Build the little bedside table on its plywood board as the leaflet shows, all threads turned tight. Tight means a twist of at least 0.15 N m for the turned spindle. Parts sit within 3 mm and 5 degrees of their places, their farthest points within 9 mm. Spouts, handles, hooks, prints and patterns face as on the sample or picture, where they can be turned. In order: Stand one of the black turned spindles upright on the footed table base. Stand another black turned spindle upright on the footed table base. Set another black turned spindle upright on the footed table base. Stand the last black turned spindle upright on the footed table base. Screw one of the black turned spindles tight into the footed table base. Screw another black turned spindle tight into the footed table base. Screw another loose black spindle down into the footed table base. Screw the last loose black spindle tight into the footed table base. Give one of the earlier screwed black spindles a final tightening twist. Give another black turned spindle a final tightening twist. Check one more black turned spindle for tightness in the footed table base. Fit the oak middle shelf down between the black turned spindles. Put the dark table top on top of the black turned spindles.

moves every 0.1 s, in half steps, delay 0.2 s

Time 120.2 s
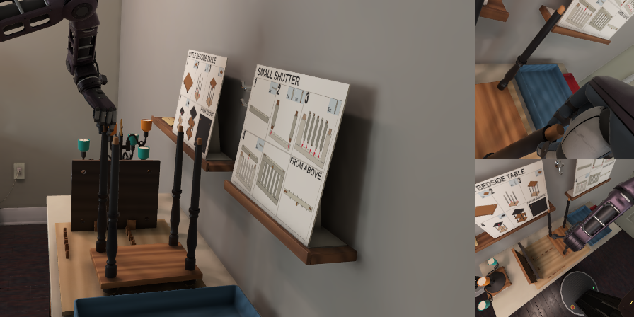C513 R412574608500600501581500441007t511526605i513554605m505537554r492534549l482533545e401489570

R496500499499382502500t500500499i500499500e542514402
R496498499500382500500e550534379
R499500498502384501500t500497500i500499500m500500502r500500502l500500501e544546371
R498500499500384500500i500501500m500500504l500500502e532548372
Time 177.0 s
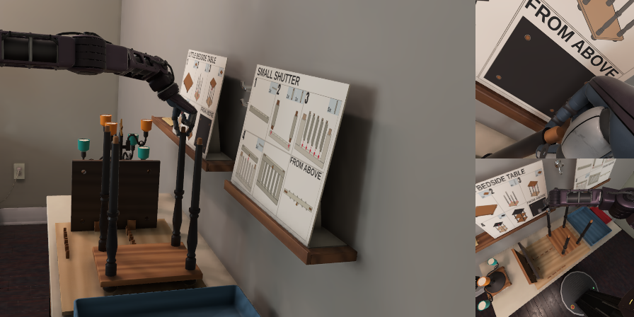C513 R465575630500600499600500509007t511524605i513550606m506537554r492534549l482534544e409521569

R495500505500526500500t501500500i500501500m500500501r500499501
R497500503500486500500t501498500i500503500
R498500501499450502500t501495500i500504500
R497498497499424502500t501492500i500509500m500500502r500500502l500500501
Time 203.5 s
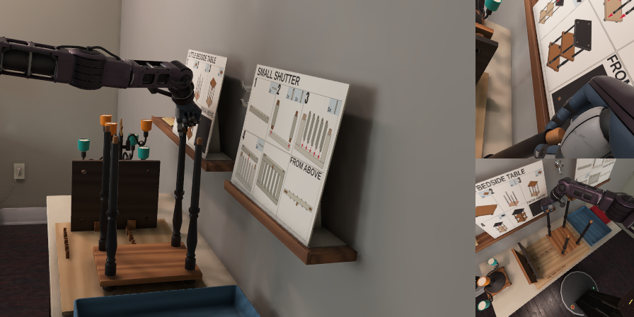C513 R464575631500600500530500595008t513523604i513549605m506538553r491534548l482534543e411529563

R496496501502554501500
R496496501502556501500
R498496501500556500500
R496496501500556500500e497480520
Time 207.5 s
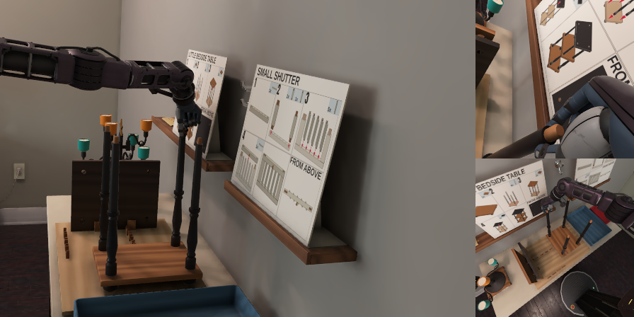C513 R464575631500600500526500597008t512524605i513552606m505537562r492534555l482533550e410529565

Ri502484495m500500497l501501498
Rt502513496r500500498l501500498
Rm500500497r500500498l500500498
hold
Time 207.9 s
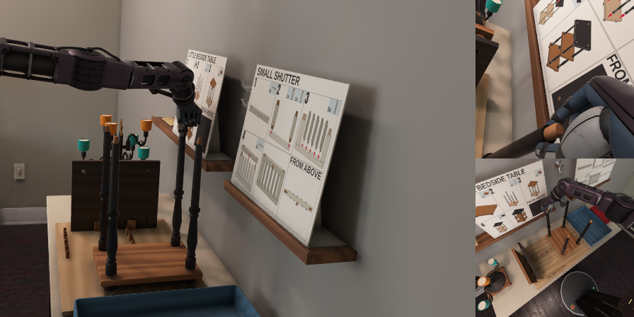C513 R465575631500600501527500596006t512526604i514551606m505537559r492534552l483533548e410529565

R496498501500504500500m500500497r500500498l500500498
R496498501498522499500
R496498501500540500500m500500498r500500498l500501498
R496498501500552500500e511484460
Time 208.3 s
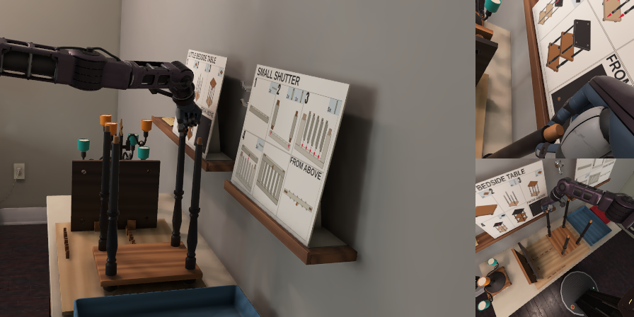C513 R464575631500600501529500596006t512525604i513551606m505537555r492534550l482533545e410529565

R496498501500554500500t503514496m500501498r500501498
R496498501500554500500
R495498503500556500500
R496498501500556500500
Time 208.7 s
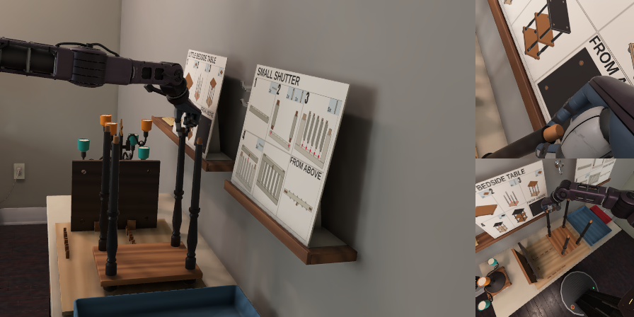C513 R465575631500600500559500581007t511525604i513551606m505538553r492534548l482534544e412527558

R496498501500552500500t505514496r499501499l500501499
R497498503500542500500
R497498503500528500500
R495498503500520500500t507514496i502486495r500501500
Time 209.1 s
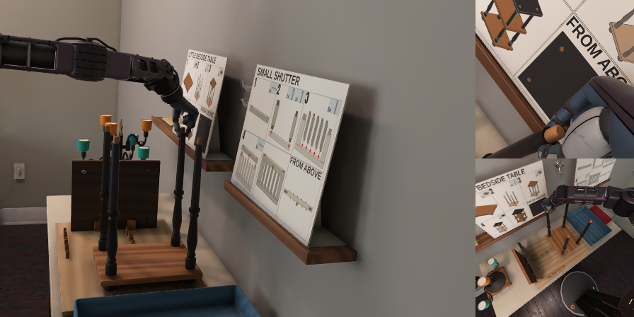C513 R465575631500600500583500556006t510525604i513550606m505538553r492535547l482534543e412524559

R495498503500518500500
R495498503500520500500
R495498503500522500500
R496498501500496500500t508514496i502487495
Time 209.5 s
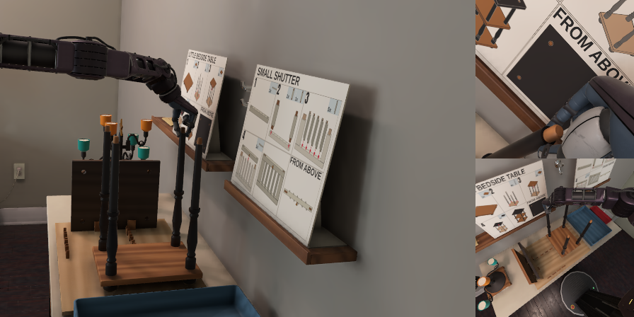C513 R465575631500600500590500543006t509525604i513550606m505538553r492536547l482535543e412523561

hold
Rt509514496
R495498503
hold
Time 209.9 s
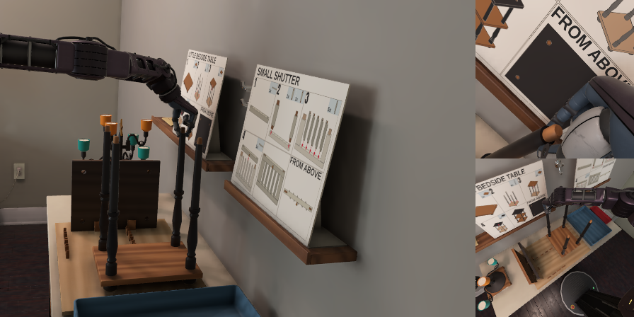C513 R465575631500600500590500543006t510525604i513550606m505538553r492536547l482535543e412523561

hold
hold
Rt498505499
Rt497502500i500498500
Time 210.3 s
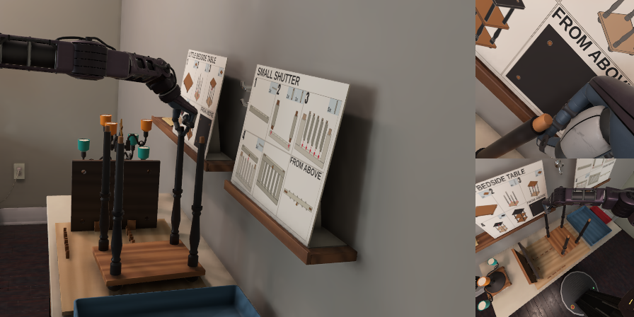C513 R464575631500600500590500543000t516533603i514542603m505538553r492536547l482535543e412524561

Rt497496500i499505501m500499503r500499502l500500501
R498500501500498500500t498489501i498514502m500499507r500498505l501499505
R498500501500496500500t499486501i499518501m500499506l501498506
Ri499515501r500499504
Rm500500502l500499503
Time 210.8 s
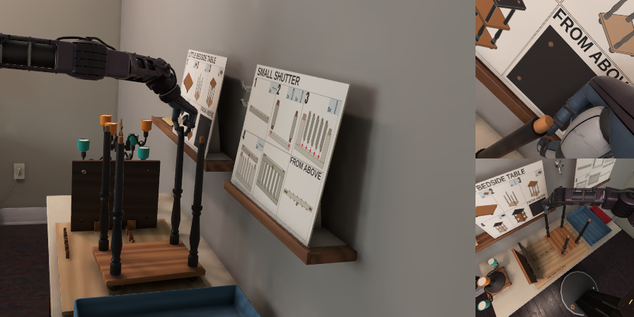C513 R465575631500600500590500544004t513526604i513550605m505537557r492534550l482534546e412524561

Rm500500502r500500502
Rm500500503r500500502
hold
R496496501r500500502
R496478501r500500501
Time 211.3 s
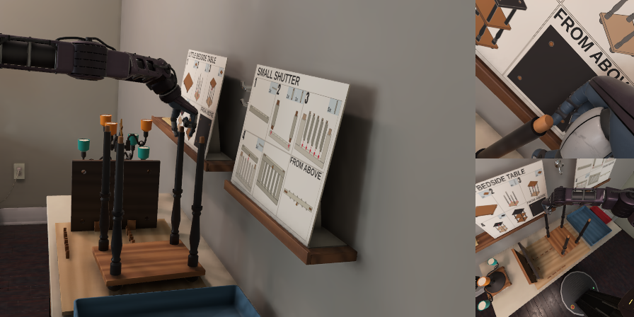C513 R465575631500600500589500545018t513518604i513561605m505537561r492534554l482532550e412524561

R498452499i500499500
R505440483500492500500t500504500i500496500
R511444460500480500500t500501500i500499500
R520466437500472500500t500503500i500497500
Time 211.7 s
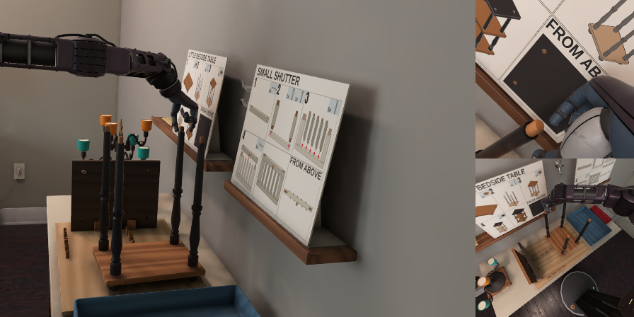C513 R465570631500600500589500545018t513518604i513561605m505537562r492534555l482533550e412522560

R525484424500466500500t500499500i500501500e512498427
R528498421500464500500e508506427
R529500419500462500500i500501500e506510433
R528500421500462500500
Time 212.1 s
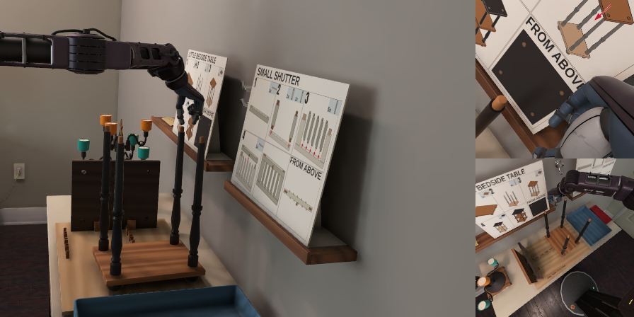C513 R469564619500600500579500562015t513520604i513559605m505537562r492534555l482533550e414519549

R528500421501462498500i500499500
R526500422499464498500t500504500i500496500
R524500428498468499500t500501500i500499500
R518498443498474499500
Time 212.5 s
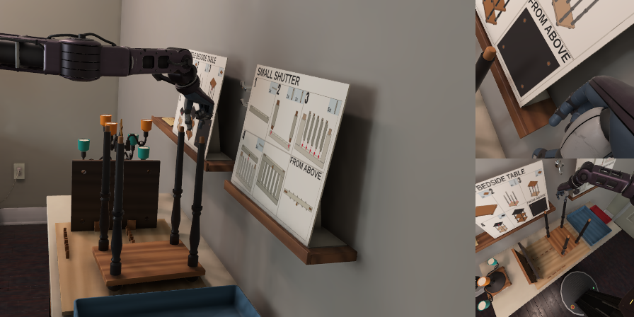C513 R476564603500600501561499579016t513519604i513559605m505537562r492534555l482533550e415522537

R513498460500480500500t500498500
R506500479500488500500
R500500492
hold
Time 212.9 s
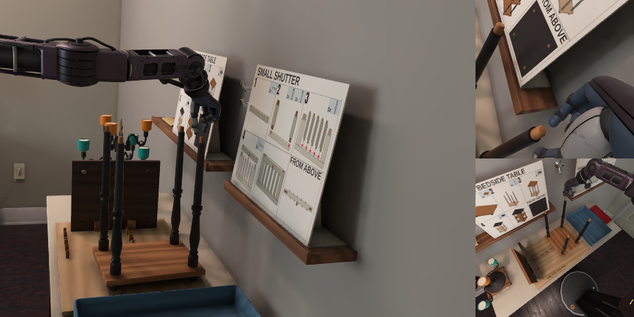C513 R480564592500600501547499588015t513520604i513559605m505537562r492534555l482533550e415524534

hold
R500504516498500499500
R502512530
R502526530
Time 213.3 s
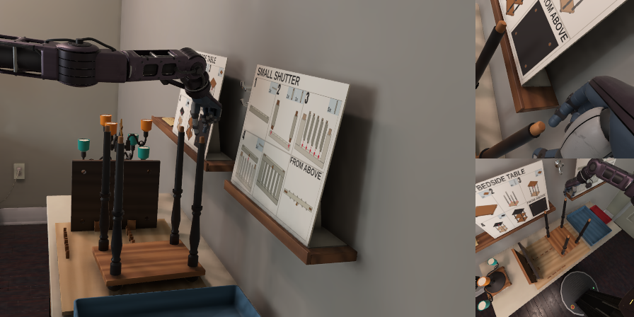C513 R480565591500600500546500589016t513519604i513559605m505537562r492534555l482533550e415524534

R500534516
R497538503
R496534499
R496520499
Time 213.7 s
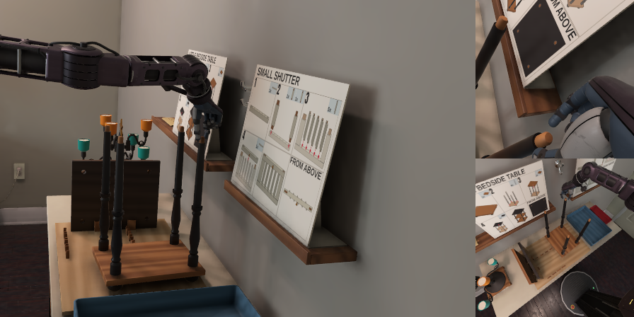C513 R481570596500600500546500589016t513519604i513559605m505537562r492534555l482533550e415526540

hold
hold
hold
hold
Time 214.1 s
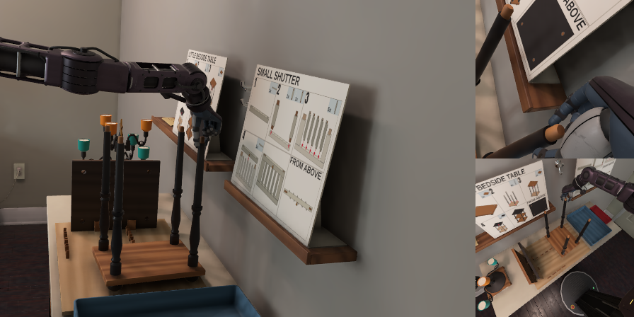C513 R481574596500600500546500589016t513519604i513559605m505537562r492534555l482533550e415528540

R496498499500498500500t500504500i500496500
R496500499500496500500
R498500501t500504500i500496500
Rt500504500i500496500
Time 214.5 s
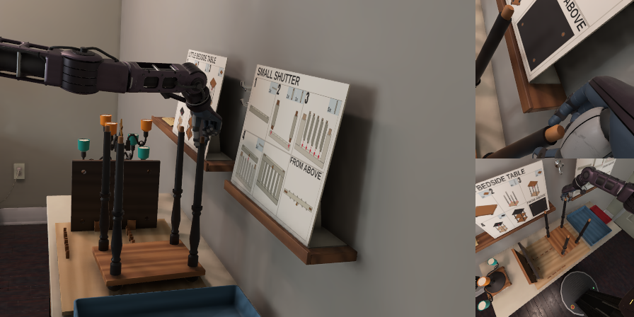C513 R480574595500600500545500589013t513521604i513557605m505537562r492534555l482533550e415528540

Ri500496500
R496498501500502500500t500503500i500495500
Rt500501499i500497499
R496498501500508500500t500507498i501493497m500500499r500500499l500501499
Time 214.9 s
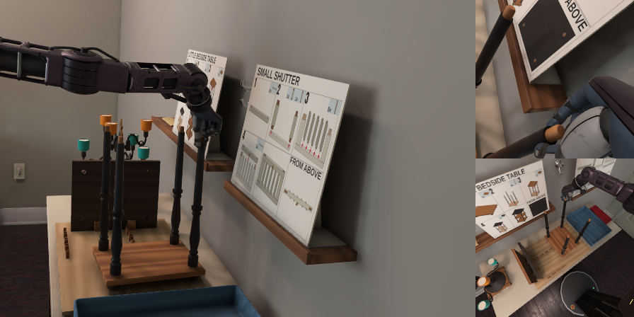C513 R481574596500600500544500590008t513524604i513553606m505537562r492534555l482533550e415529541

R498498501498536499500t501512497i502488496m500500497r500500497l501500498
R498498501498568499500t501512497i502488496e501480459
R496498501501588498500m500500497l501500498
R496498501502594499500t502513496i502488496m500500497r500500498l500500498
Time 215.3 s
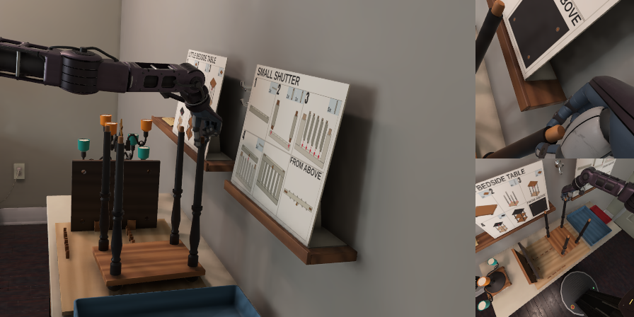C513 R481574596500600499558501582007t512525604i513552605m506537560r492534554l482533549e415528539

R498498501502594501500r500500498l500500498
R497498503500594500500m500500497r500500498l500500498e502478538
R497498503500596500500
R497496503501594498500m500500498r500500498l500501498
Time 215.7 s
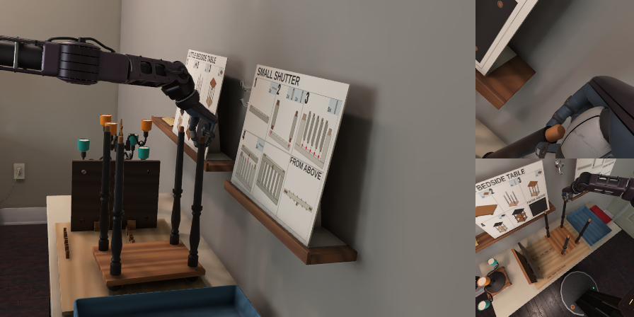C513 R481574595499600499594501533006t512526604i514552605m506537557r492534551l482533546e415523535

R498498501500594500500m500500498r500500498e493494585
R498498501500588500500t502509497i501491497l500500499e488490596
R497496503500558500500t500503499i500497499m500500501r500500501l500499500
R497496503500518500500t500499500i500501500l500500501
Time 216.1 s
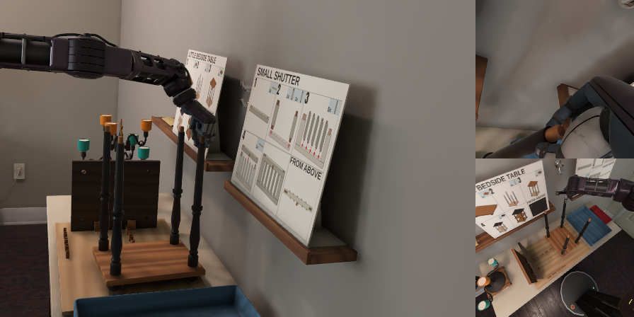C513 R481574595499600500596500471006t512525604i514552605m506537554r492533549l482534544e415521548

R496498501500468500500t501497500i500503500l500500501
R496498499500432500500t501496500i500504500
R496498499500412500500
R496498499502406501500i500503500m500500502r500500501l500500501
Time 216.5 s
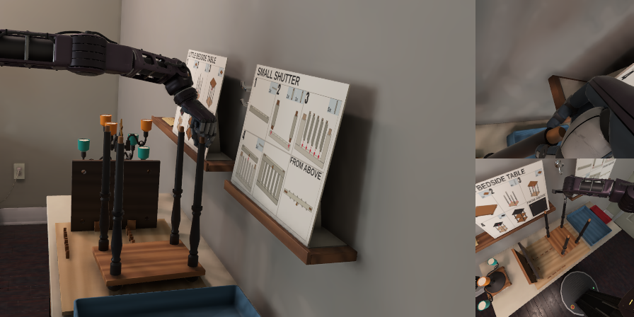C513 R481574596500600499595500468010t512523604i513554605m506537556r492533550l482533545e414520554

R495500503502406501500i500502500m500500504r500500502l500500503
R495500503502406501500t500499500m500500505
R495498503500406500500i499501500r500500502l500500503e500502469
R498498501500406500500t500504500i499496500m500500503r500500504l501500503
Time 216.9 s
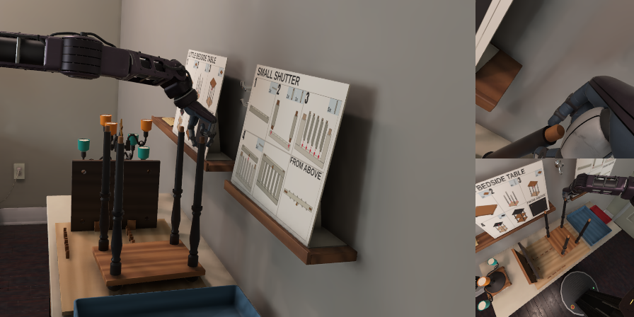C513 R480574596499600499596501529014t512521604i513558605m506537558r492533552l482533547e415521538

R500496500501406498500
R498498501502410499500i500495500
R496500501502440499500t501503500i501495500
R495500503500474500500i500495500
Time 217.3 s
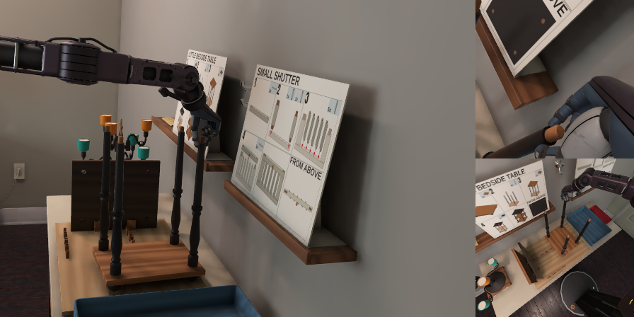C513 R481574595500600499561501580010t512524604i513555605m506537562r492533555l482533550e415524536

Rt501500500i500498499
R494498500498500499500t501505499i501495498m500500499r500501499l500500499
Rt501510497i502490496m500500497r500500497l500500498
R496498501500508500500t501511497i502489497
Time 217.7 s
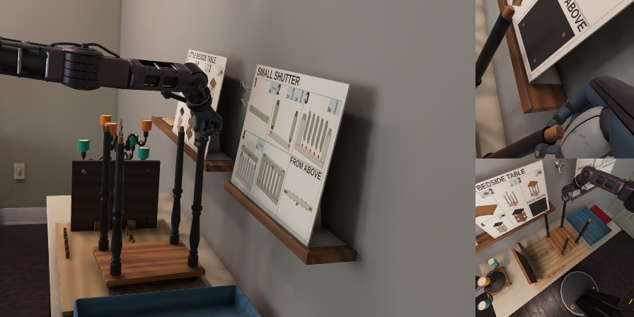C513 R481574596500600500545500590009t513524604i513553605m506537562r492533556l483533550e415527541

R498498501500538500500m500500497l500500498
R496498501500570500500m500500497r500500498l501500498
R496498501501588498500i501489496r500500498e502460469
R495498503501592498500t502511497i501488496m500500497r500500498l500500498
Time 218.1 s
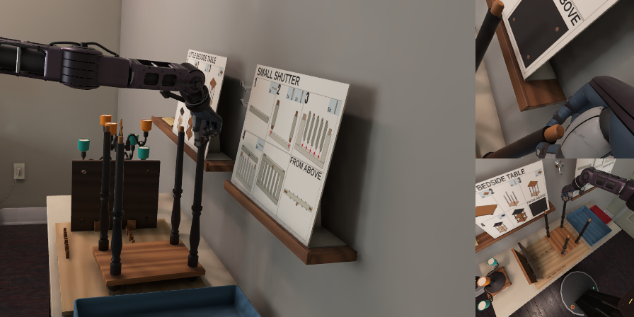C513 R481574596500600499558501581007t512525604i513552605m506537559r492533553l482533548e415526538

R497498503500594500500r500500498l500500498
R497498503500596500500i502488496m500500498r500500498
R498498501500596500500m500500498r500500498l500500498e496480557
R498498501500594500500
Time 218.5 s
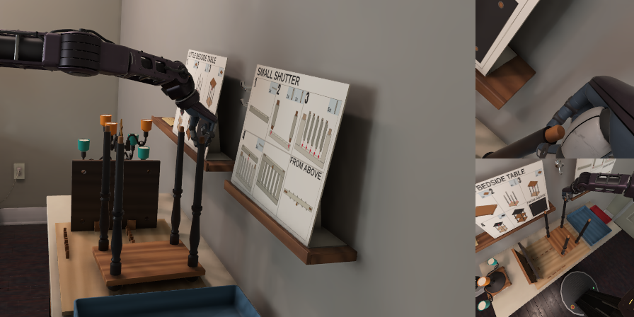C513 R481574595500600499594501533006t511525604i513552605m506537556r492533550l482533546e415519536

R498498501500594500500
R497498503500588500500m500501498r499501499l500501499
R495498503500562500500
Rt504512496
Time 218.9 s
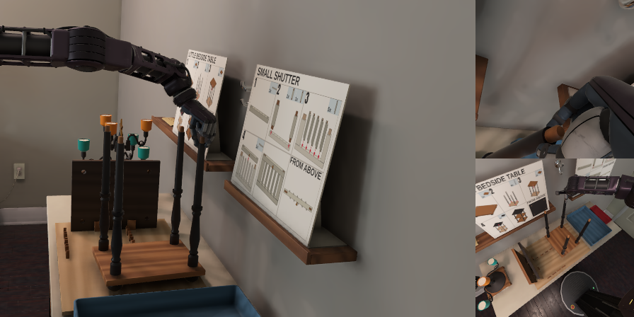C513 R481574595499600500596501472007t511525604i513551605m506537554r492533549l482533544e414517549

hold
Rr500501499l500501499
Rt504508498i501493498
Rt502505499i500497499m500500501
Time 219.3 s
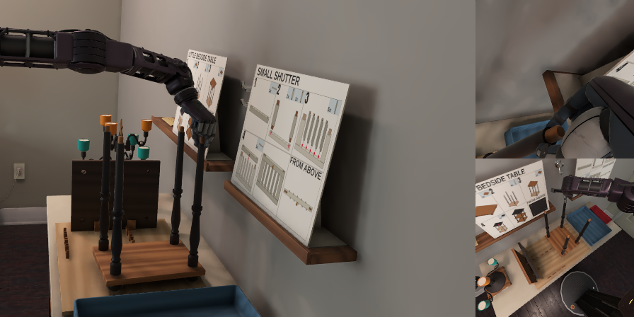C513 R481574595499600500589501454007t512525604i513551605m506538552r491534548l482534544e413519557

Rm500499502r500501501l500500501
R497498503t502505499
Ri500495499
hold
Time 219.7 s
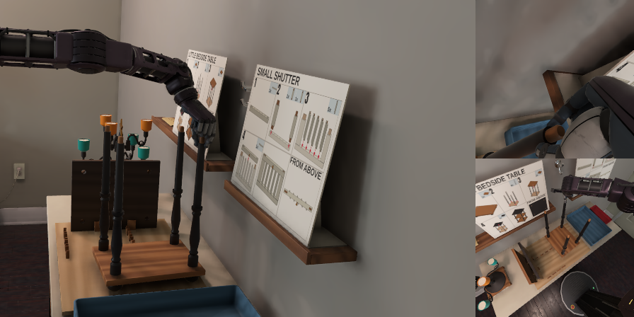C513 R481574596499600500589501454008t512525604i513553605m506538554r492535548l482535543e413519557

R497498503
Ri501494498m499500501r500500501l501499501
hold
Rt501503499i500497499
R498500501501498498500t500501500i500500501m501500499r500500499l500501499
R498500501501478498500t500498500i500502500m501500499
R498500499500446500500t500495500i500504500
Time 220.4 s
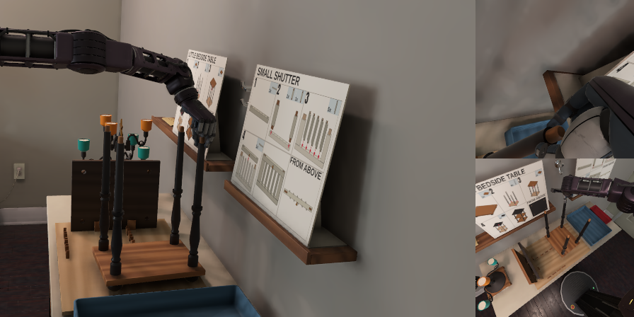C513 R481574596499600500589501454007t513525604i513553605m505537555r492535549l482534545e413519558

R496498499500420500500e513486416
R497498497500408500500t500498500i500505500m500500502r500500501l500499501
R494498498500406500500t500499500i500503500m499500505r500499504l500500502
R496498501500406500500l500498504
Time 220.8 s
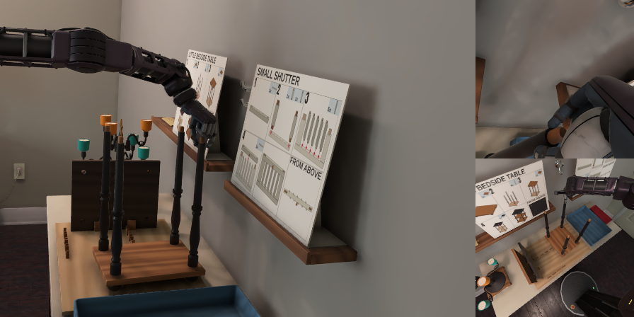C513 R481574596500600500598500482013t512521604i513556605m506537554r492535548l482535544e414517548

R497498503500406500500m499500505r500500502l500499503
R497498503502406501500m500500502r500500502
R498498501502406501500t500504501i500494500m500500503r500499504l501499503
R498498499501404498500
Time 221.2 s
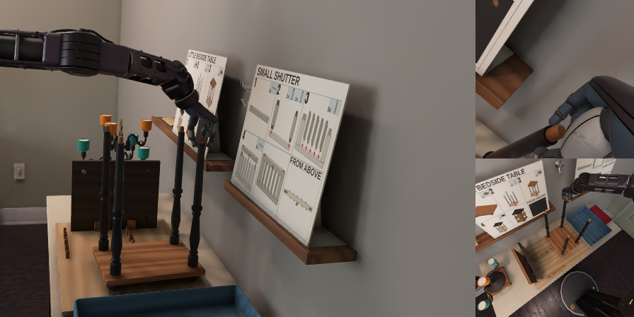C513 R480574596499600499590501544015t512520604i513560605m505537559r492535552l482533547e415519536

R498500501501424498500i500494500m500500502
R495500503501456498500t500505500i500494500
Rt500506500i500494500
Rt500501500
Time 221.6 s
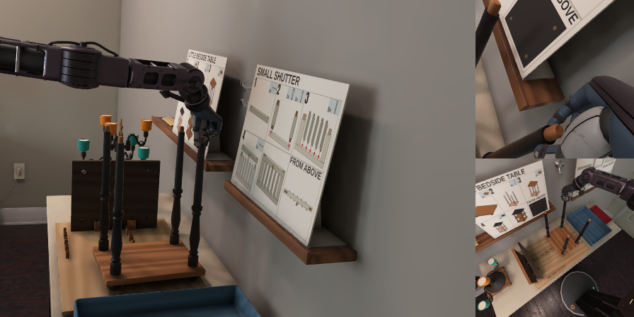C513 R481574595500600500550500587009t513524605i513554606m505537562r492534556l482532550e415526539

R496498499500502500500t501507498i501494498r500500499
R496500501500504500500t501512496i502489496m500500498r500500498l500500498
R498500501498522499500t502516495i503485494m500500497r500500497e501486482
R496498501498552499500t502515495l501500498
